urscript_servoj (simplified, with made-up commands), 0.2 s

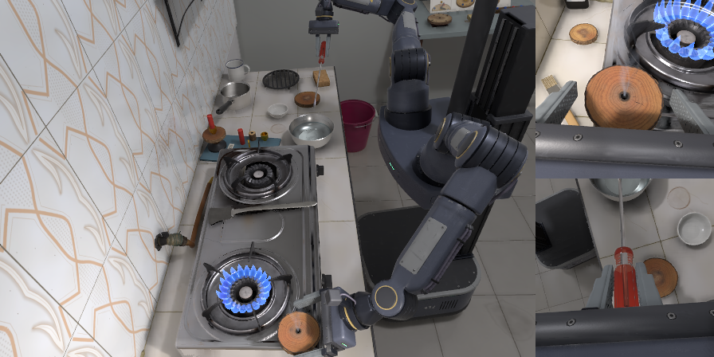R joints 106 60 116 95 130 -101 -68, 308 -449 235, 15 44 -88, 94 -33 -1, 25. L joints 59 41 12 74 54 36 72, 555 590 128, 81 -11 -57, -14 -99 -1, 110. Torso joints 480. Base. Camera 569 955 932, 1 -73 -69, -99 8 -11
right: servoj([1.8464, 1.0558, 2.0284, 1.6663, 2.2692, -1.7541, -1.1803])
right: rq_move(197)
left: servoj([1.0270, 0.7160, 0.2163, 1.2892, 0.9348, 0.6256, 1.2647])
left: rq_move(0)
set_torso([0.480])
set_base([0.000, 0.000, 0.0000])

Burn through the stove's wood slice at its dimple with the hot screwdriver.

right: servoj([1.8266, 1.0514, 2.0085, 1.7421, 2.2518, -1.6940, -1.1183])
right: rq_move(255)
